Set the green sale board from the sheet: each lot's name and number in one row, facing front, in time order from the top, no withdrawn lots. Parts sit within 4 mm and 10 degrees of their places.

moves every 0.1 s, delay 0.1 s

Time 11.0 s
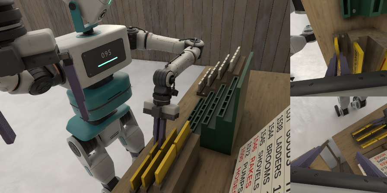C531 R443554323500600500594500533128e376520333 L493637385483594471585500448009e545572468

L500462500
L503454503
L510451506
L521456512
L532466519
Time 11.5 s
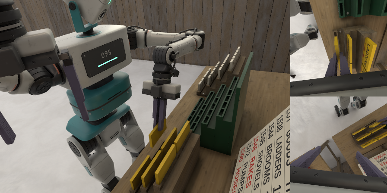C531 R443554323500600500594500533128e376520333 L497613388483594471585499448009e547561472

L540476524e509488539
L544484526
L545488526
L546490527
L547490527
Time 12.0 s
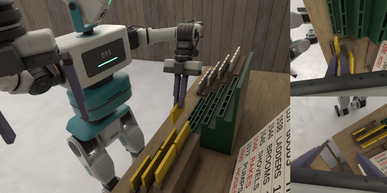C531 R443554323500600500594500533128e376520333 L521604403482594471585500448009e550558493

L546490527
L546490527
L546490527e497496526
L546490527e495494522
L546490527
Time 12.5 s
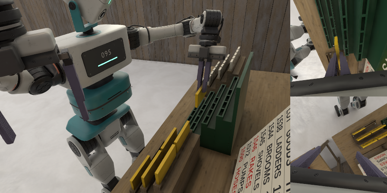C531 R443554323500600500594500533128e376520333 L548597420482594471585500448009e548557509

L546490526
L546490526
L546491527
L547492527
L543496524
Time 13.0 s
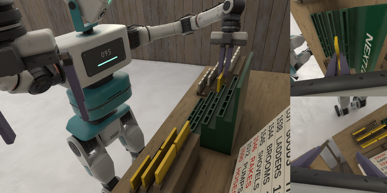C531 R443554323500600500594500533128e376520333 L573592435482594471585500448009e547556513

L536502521
L526507515
L514510508
L505509503e499500502
Le500498501
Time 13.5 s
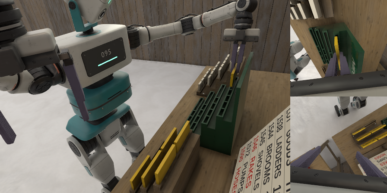C531 R443555323500600500594500533128e376520333 L583596440482594471585500448009e547556513

hold
L500499499
hold
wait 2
L500502499
L501504499
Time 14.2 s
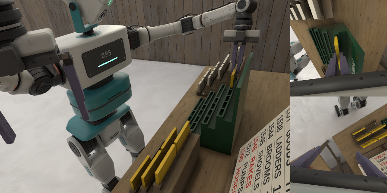C531 R443554323500600500594500533128e376520333 L583596440483594471585500448009e547556513

L501505499
L500505500
L500505500
L500505500
L500506500
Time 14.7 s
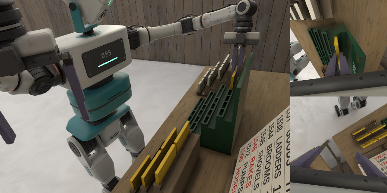C531 R443554323500600500594500533128e376520333 L583599440482594471585500448009e547557513

L500506500
L500505500
L500504500
hold
hold
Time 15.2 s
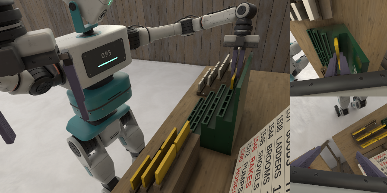C531 R443554323500600500594500533128e376520333 L583601440483594471585500448009e547558513

hold
L500501500500500500515
hold
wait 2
L500500500
L500495500
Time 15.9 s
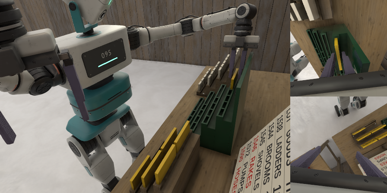C531 R443554323500600500594500533128e376520333 L583602440483594471585500448024e547558513

L500487500
L498477499
L496468497
L487471490
L474483480e501494495
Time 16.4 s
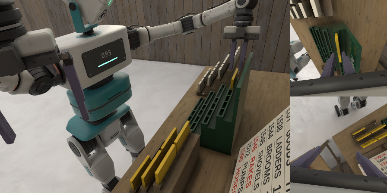C531 R443554323500600500594500533128e376520333 L579589437483594471585500448024e547554511

L464497473e500496499
L459506470e501502497
L457511468e502504492
L457512468
L457512468
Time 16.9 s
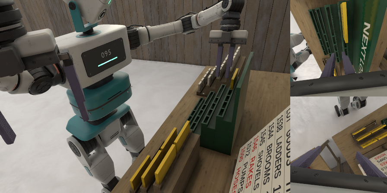C531 R443555323500600500594500533128e376520333 L559592421483594471585499448024e548554508

L457512468499500501500
L457512468
L457511468
L457511468e502502472
L457512468e501501470
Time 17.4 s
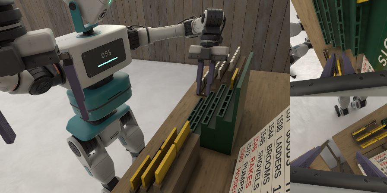C531 R443554323500600500594500533128e376520333 L535598403483594471585500448024e550557495

L458512468e499500468
L458512468
L457511468
L458513468
L463520472
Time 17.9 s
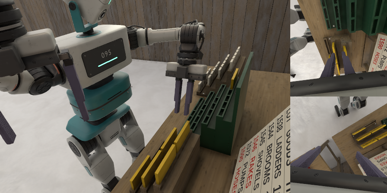C531 R443554323500600500594500533128e376520333 L510606384483594471585500448024e548558475

L470529477
L481536485e495515486
L492538494e498516497
L499532499
L500522501
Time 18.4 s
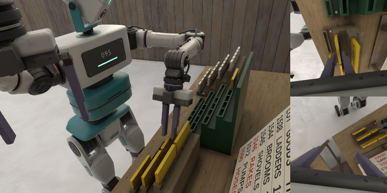C531 R443554323500600500594500533128e376520333 L503624378482594471585500448024e545566467

L501511500
L501504500
hold
hold
L500500500500500500476
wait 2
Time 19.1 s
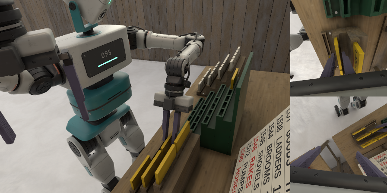C531 R443554323500600500594500533128e376520333 L503626378482594470585500448024e545567467

hold
hold
hold
hold
L500495500
L500488500
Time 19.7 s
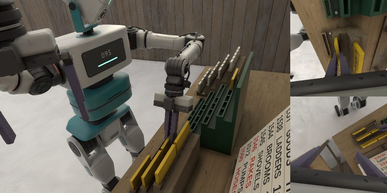C531 R443554323500600500594500533128e376520333 L503626378482594470585500448009e545567467

L500476500
L500464500
L505460506
L513464514
L523474523e509488527
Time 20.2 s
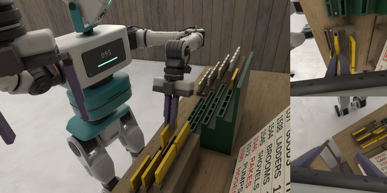C531 R443555323500600500594500533128e376520333 L506608381483594470585499448009e546559470

L532486531e510494538
L537495536e508500543
L539499538e506501545
L539499537
L538499537
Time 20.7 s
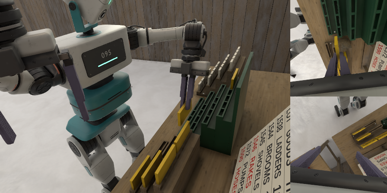C531 R443555323500600500594500533128e376520333 L525604400482594470585499448009e550558493

L538499537
L539499537
L539499537
L538499537
L538499537e492497530
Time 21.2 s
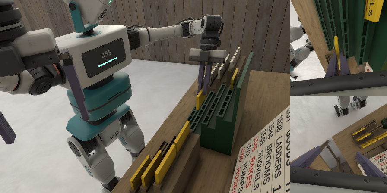C531 R443554323500600500594500533128e376520333 L546603421482594470585500448009e547560513

L539499537e492495526
L539499537
L538500537
L534504533
L528509527
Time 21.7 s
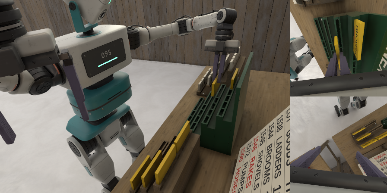C531 R443554323500600500594500533128e376520333 L566604441482594470585500448009e542559525

L519512518
L510513509
L504510503
hold
hold
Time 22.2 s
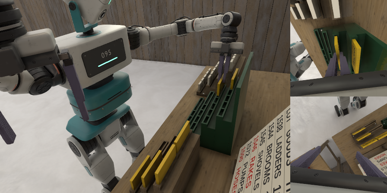C531 R443554323500600500594500533128e376520333 L572609447482594471585500448009e541560527

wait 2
L500500500
L500502500
L500503500
L500504500
L499505500
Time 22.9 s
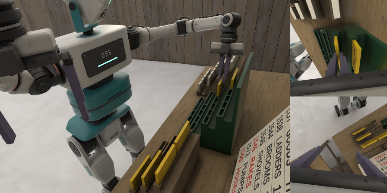C531 R443554323500600500594500533128e376520333 L572610446482594471585500448009e541560527

L499506500
L500506500
L500506500
L500506500
L500504500
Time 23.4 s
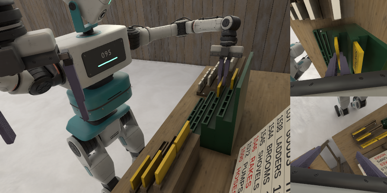C531 R443554323500600500594500533128e376520333 L572614446482594471585500448009e541561527

hold
hold
L500500500500500500515
hold
hold
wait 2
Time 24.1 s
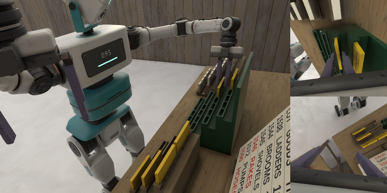C531 R443554323500600500594500533128e376520333 L572614446482594470585500448024e541561527

hold
L500497499
L499490499
L495480494
L490472486
L482472476
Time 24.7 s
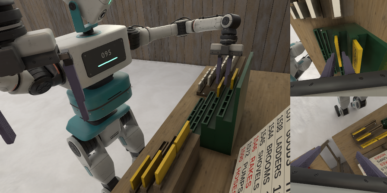C531 R443554323500600500594500533128e376520333 L570608445482594470585500448024e542560525

L474480466e509493480
L470489460e509495477
L469496458e509498474
L469499457e509499470
L468499457e508498468
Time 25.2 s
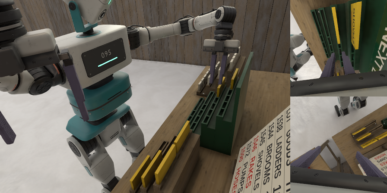C531 R443554323500600500594500533128e376520333 L554600422483594471585500448024e547558511

L468500458e506498466
L468500458e505499464
L468500458e503498462
L469500458e501497460
L469500457e499498459
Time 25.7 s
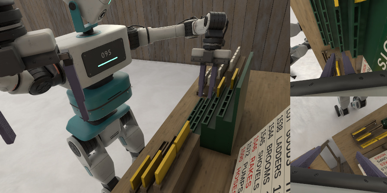C531 R443555323500600500594500533128e376520333 L539600401483594471585500448024e550556491

L468499457e496498458
L469500458e493497456
L469500458e490496456
L469499458e487496456
L468499458e484495457
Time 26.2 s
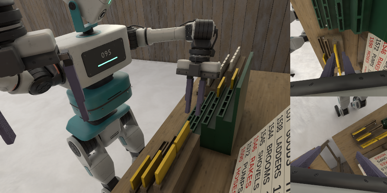C531 R443555323500600500594500533128e376520333 L522600378482594471585500448024e545555466

L468500458e481494458
L469501458
L470505458
L470511459
L475519467
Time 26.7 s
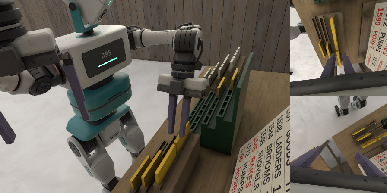C531 R443554323500600500594500533128e376520333 L503602352482594471585500448024e532553443

L483526477
L491526487
L497519495e498507497
L500512499
hold
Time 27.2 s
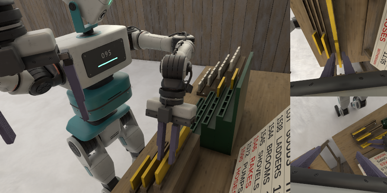C531 R443554323500600500594500533128e376520333 L498613345482594471585500448024e528558438

L500501500
hold
hold
L500500500500500500476
hold
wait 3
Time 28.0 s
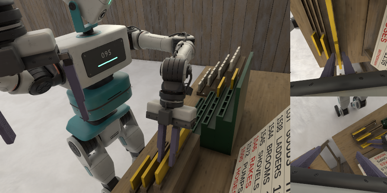C531 R443554323500600500594500533128e376520333 L498613345482594470585500448009e528558438

hold
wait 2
L500496500
L500488500
L500476500
L500462500
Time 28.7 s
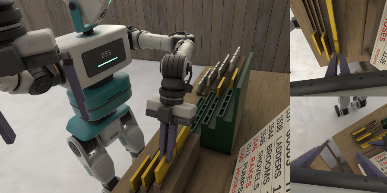C531 R443554323500600500594500533128e376520333 L498606345482594470585500448009e527556437

L501454502
L503450505e497472501
L508458514e506477511
L517472528e518488521
L523488539e528499533
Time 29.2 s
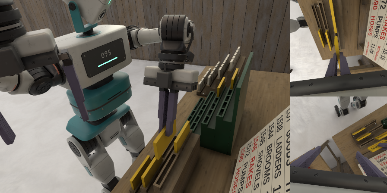C531 R443554323500600500594500533128e376520333 L503585354483594470585499448009e530545442

L527502545e532507542
L528510547e530513544
L528514547e526514546
L527515546e521512545
L527515546e517512546
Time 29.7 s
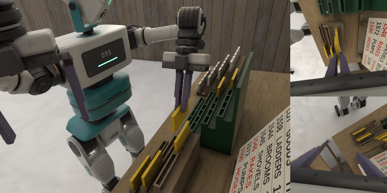C531 R443555323500600500594500533128e376520333 L517590377483594470585499448009e545550467

L528514547e514514548
L528514547e510511548
L528514546
L527515546
L527514546
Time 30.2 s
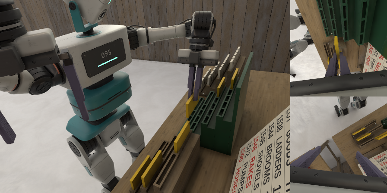C531 R443555323500600500594500533128e376520333 L533599405482594470585499448009e550557494

L527513546
L528513546
L528514546
L527514546e487501542
L527513546e485500539
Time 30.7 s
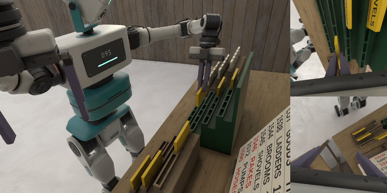C531 R443554323500600500594500533128e376520333 L546605428482594470585500448009e544560520

L528515545e484500536
L527518545e483498533
L524521540e485501525
L519523531e488502519
L512523520
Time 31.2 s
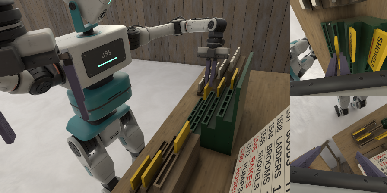C531 R443554323500600500594500533128e376520333 L559616450482594470585500448009e536561536

L506519510
L502512504
L501505501
hold
hold
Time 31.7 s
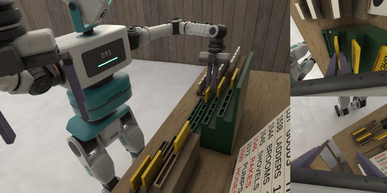C531 R443554323500600500594500533128e376520333 L561621453482594471585500448009e534561538

hold
L499500499
L499502499
L500504499500500501500
L500505499
L500505500
L500506500
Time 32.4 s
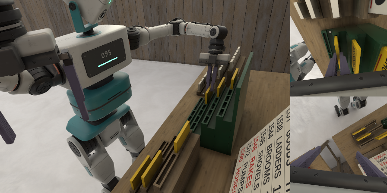C531 R443554323500600500594500533128e376520333 L561623453481594470585500448009e535562537

L500508500
L500507500
L500505500
L500503500
L500501500
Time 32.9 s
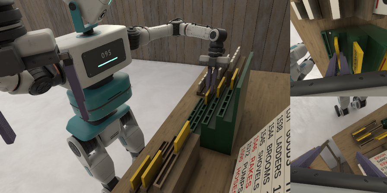C531 R443554323500600500594500533128e376520333 L561626453482594471585500448009e535562537

hold
hold
L500501500500500500515
hold
hold
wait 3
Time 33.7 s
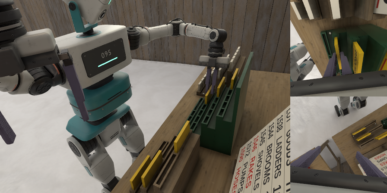C531 R443554323500600500594500533128e376520333 L561626453482594471585500448024e535562537

L500497499
L499490498
L495484492
L489479481
L483478470
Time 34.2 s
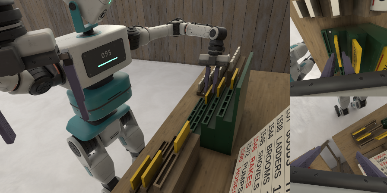C531 R443554323500600500594500533128e376520333 L559621450482594471585500448024e536562535

L478483462
L475488458
L474491457e515500469
L474493456e515497464
L474493455e513501463
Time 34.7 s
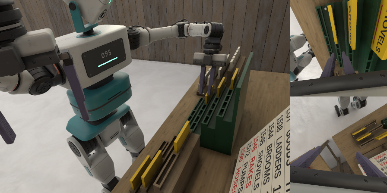C531 R443554323500600500594500533128e376520333 L547614429482594471585500448024e545562519

L474493456e511502460
L474493456e509500459
L475494456e507498456
L475493456e504497455
L474493456e501496454
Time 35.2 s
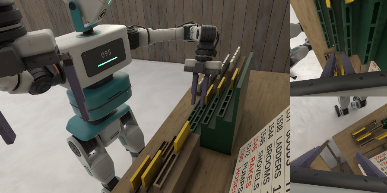C531 R443555323500600500594500533128e376520333 L533610404482594471585500448024e549562494

L474493456
L474495456
L474497456
L477502460
L482509468
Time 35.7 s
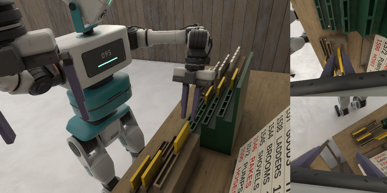C531 R443554323500600500594500533128e376520333 L519607380482594471585501448024e546560469

L487514478
L493514489
L498511497
Le501498502
L500501500
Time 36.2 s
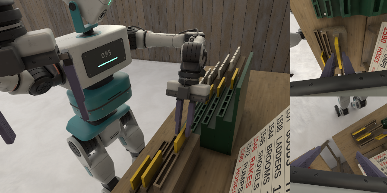C531 R443554323500600500594500533128e376520333 L514614372482594471585500448024e544562464

hold
hold
L500500500500500500476
hold
hold
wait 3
